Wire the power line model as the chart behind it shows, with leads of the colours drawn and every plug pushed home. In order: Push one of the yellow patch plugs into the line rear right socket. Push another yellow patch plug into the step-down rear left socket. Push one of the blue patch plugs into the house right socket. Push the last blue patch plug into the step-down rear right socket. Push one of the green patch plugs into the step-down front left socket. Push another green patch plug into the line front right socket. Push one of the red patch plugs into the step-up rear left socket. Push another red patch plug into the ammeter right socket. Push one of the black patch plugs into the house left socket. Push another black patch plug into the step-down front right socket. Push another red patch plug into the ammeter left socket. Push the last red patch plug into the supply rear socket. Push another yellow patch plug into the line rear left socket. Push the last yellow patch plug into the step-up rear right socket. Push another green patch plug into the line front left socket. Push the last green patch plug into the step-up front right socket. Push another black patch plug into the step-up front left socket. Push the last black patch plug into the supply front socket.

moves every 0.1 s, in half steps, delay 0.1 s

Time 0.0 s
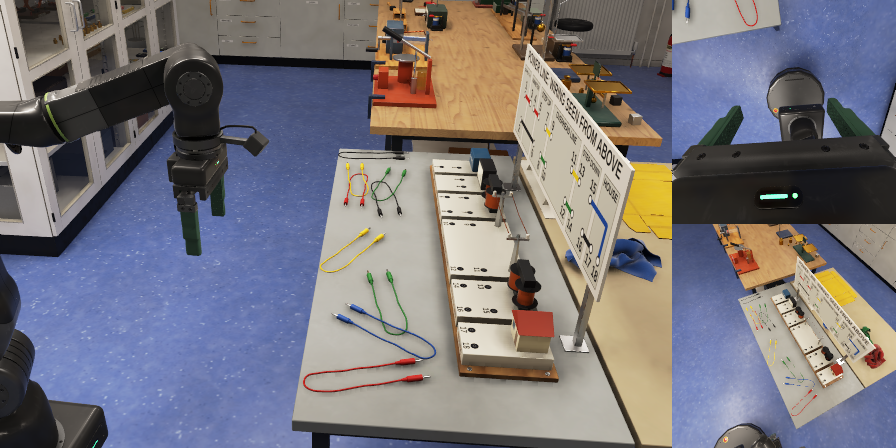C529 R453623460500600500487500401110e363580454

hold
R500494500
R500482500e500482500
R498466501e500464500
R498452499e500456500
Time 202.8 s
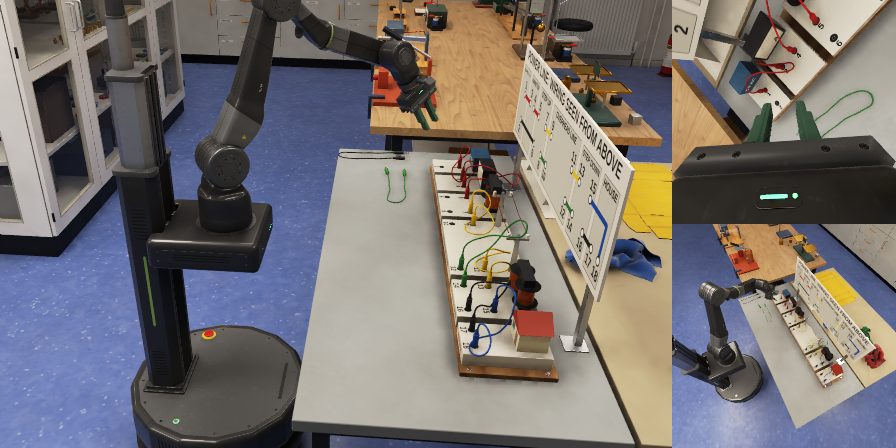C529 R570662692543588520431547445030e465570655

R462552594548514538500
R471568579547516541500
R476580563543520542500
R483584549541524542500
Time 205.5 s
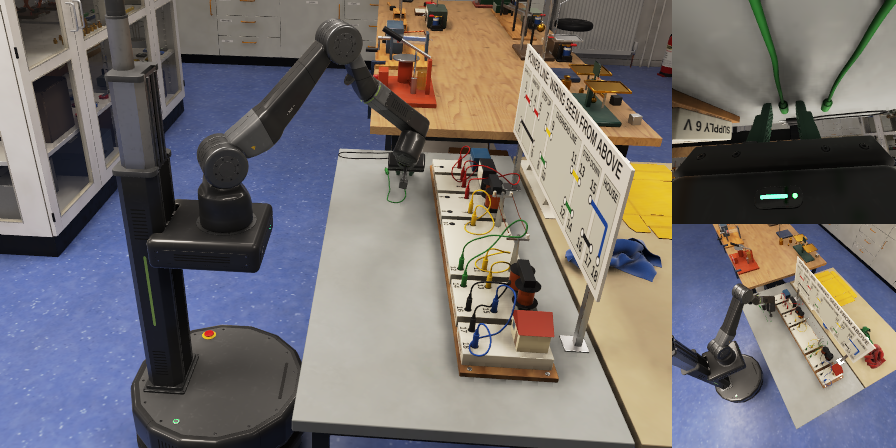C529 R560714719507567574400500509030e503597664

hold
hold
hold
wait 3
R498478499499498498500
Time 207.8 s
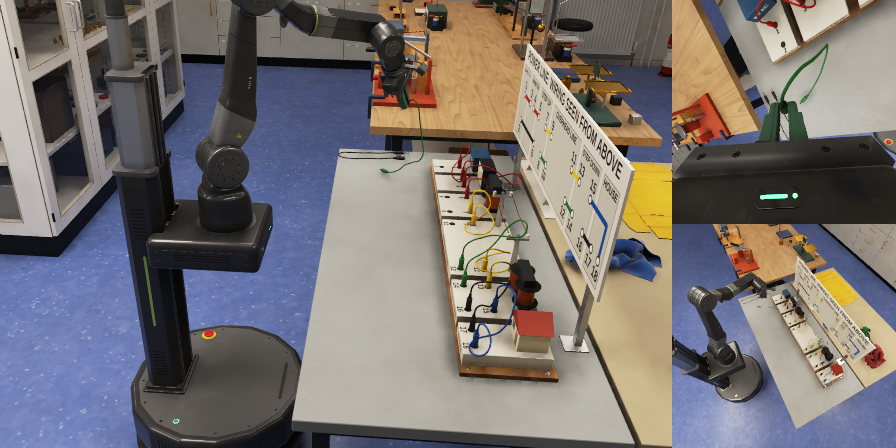C529 R553646693532586540466550420010e450564646

R480408481469464463500
R480404481469464463500
R480402481468464461500
R478402475466466462500
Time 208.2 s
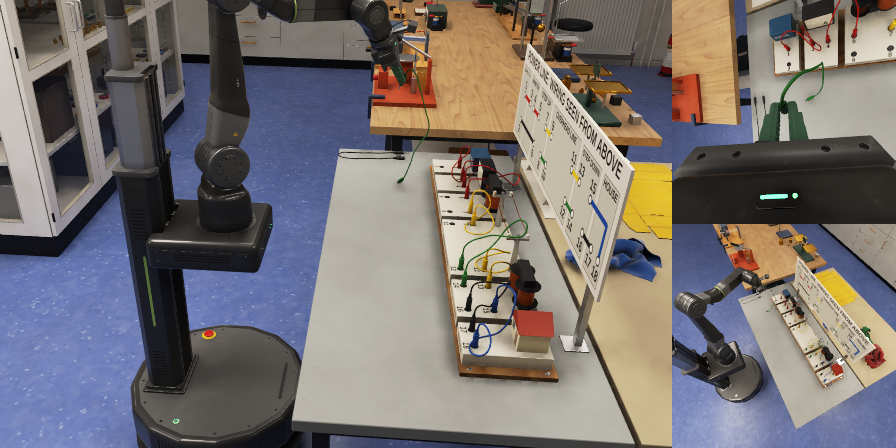C529 R549626689546583531502534406010e436562640

R476402467467466464500
R476410444468468469500
R477426419471470477500
R484460407478470490500
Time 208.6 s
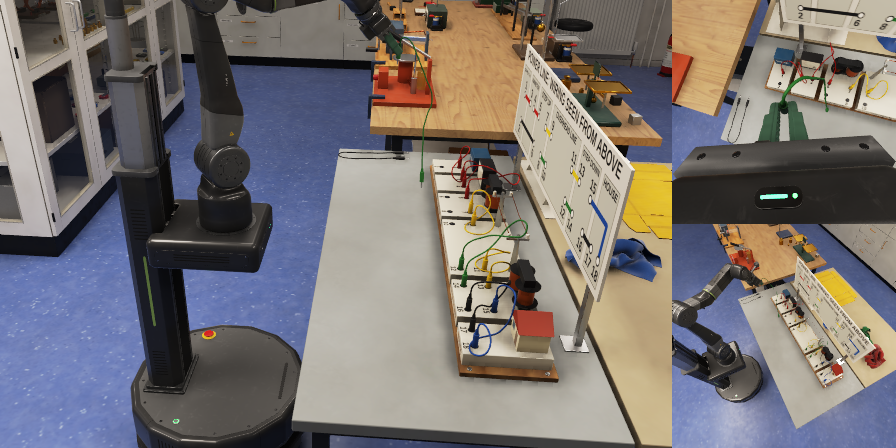C529 R544604679561575524535502406010e420562631

R488492406484470501500
R484514413487468506500
R472522423491466507500
R459530429497464505500
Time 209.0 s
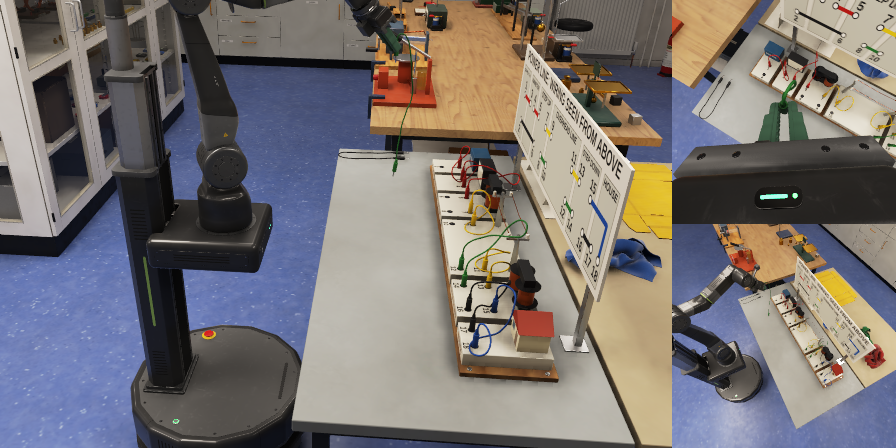C529 R540602660555578530556492417010e415562632

R448536436501464504500
R445538445504466501500
R443538454506472498500
R449542460508478500500
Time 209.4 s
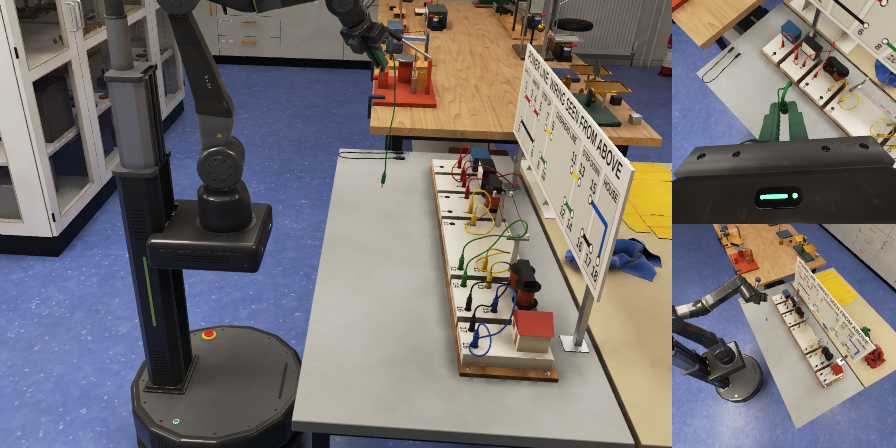C529 R529610647545577544575494434010e409563636

R459550464511484501500
R481560470510492505500
R501570475509500510500
R520574482508508512500
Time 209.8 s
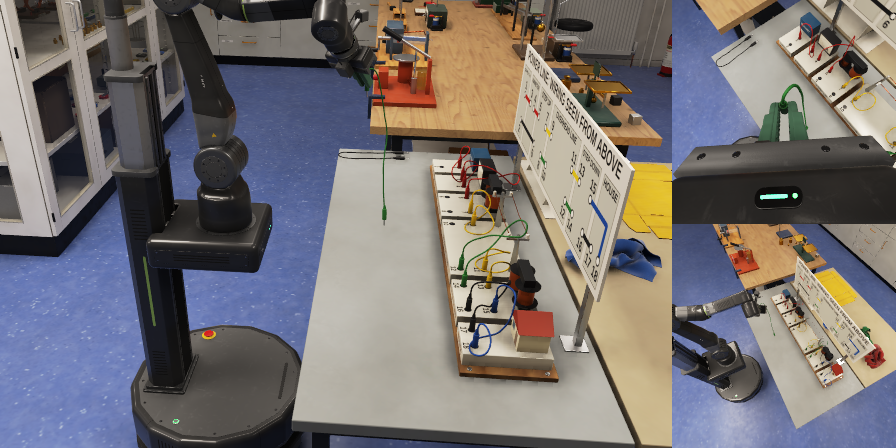C529 R522619640540574553581499441010e411563639

R537574483506514513500
R560578479505518511500
R582584473504522507500
R597584468502526501500
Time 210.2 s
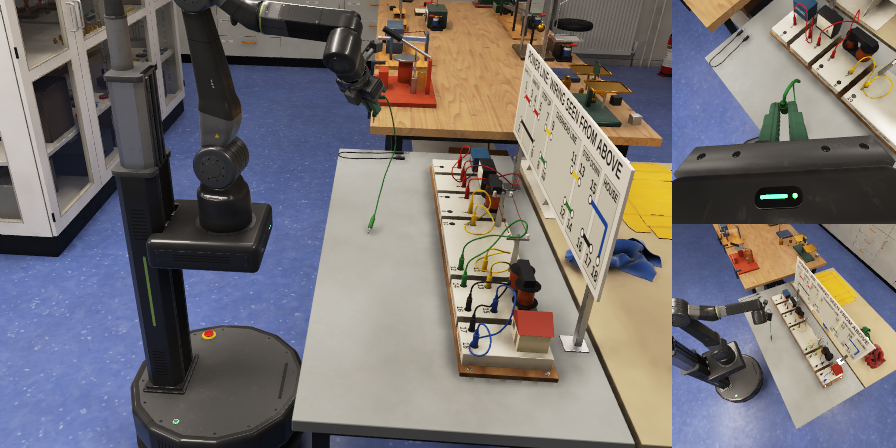C529 R530636636538575554575509434010e425561636

R602580465499528496500
R606578463496530493500
R609578465493530491500
R609578465493530490500
